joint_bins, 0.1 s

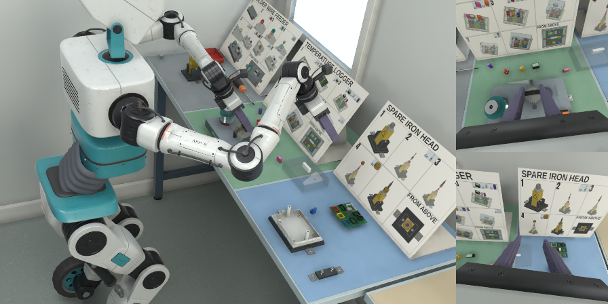R joints 84 52 -56 92 -119 93 42, 622 -354 225, 58 -11 -81, -19 -98 0, 60. L joints 97 7 -97 99 -117 82 91, 516 -48 84, 55 -4 -84, -8 -100 0, 39. Torso joints 276. Base. Camera -410 -1479 1172, 42 70 -58, 88 -46 9

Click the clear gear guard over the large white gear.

128 128 128 128 128 128 128 119 127 128 127 128 127 128 128 57 128 128 128 128
